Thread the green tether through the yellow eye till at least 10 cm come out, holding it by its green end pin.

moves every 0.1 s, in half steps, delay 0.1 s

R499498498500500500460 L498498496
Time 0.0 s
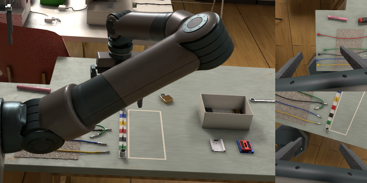C532 R500697537500600500599500516128e544606468 L389685603500600500599500516128e325631548

R494508511500510500460
R487526530500526500460
R477548556500546500460e497508593
R470566576500562500460e514544621
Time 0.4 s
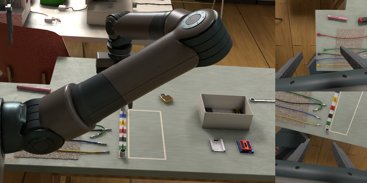C532 R499700540500600500600500507059e543605471 L389685603500600500599500516128e325631548

R466578587502572499478e524576634
R466584587502578499500e508564632
R467586584503580501500
R467594584503582501500
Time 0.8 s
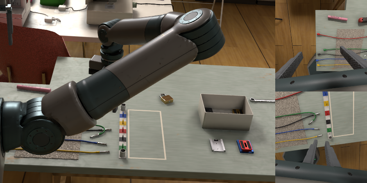C532 R494713555501600499594499466026e545613492 L389685603500600500599500516128e325631548

R466604583503586501500
R468618577503584501500
R474626566503580501500
R482608543504558500500
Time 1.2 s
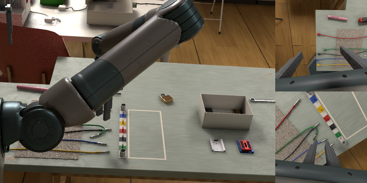C532 R489732569501600498567498426026e535614515 L389685603500600500599500516128e325631548

R490580522504536500500
R494542507504516500500
R498516501503506501500
hold
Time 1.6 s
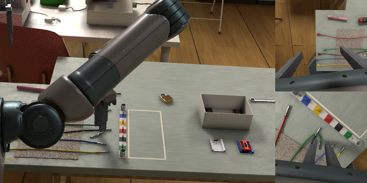C532 R487745573501600499549499413026e529618528 L389685603500600500599500516128e325631548

hold
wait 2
L499498498
R498494496
hold
